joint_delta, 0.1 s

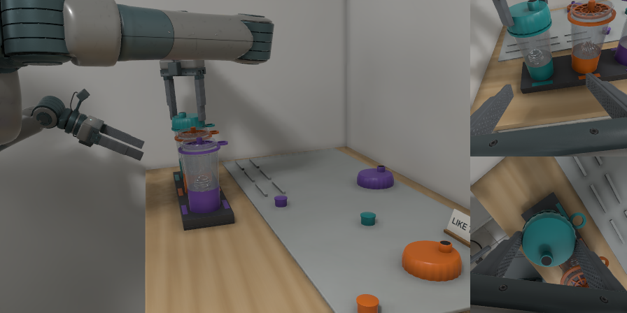R joints 82 39 -77 99 -95 99 71, 623 -221 210, 0 -1 -100, -21 -98 1, 92. L joints 39 26 -65 124 29 -54 23, 527 -104 133, 43 -75 -50, -87 -50 0, 128. Torso joints 795. Base. Camera -540 -792 427, 90 34 -26, 33 -94 -7

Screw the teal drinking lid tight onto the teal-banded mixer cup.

R484500503498488492855490 L503499500498503499500500 T498 B500500500
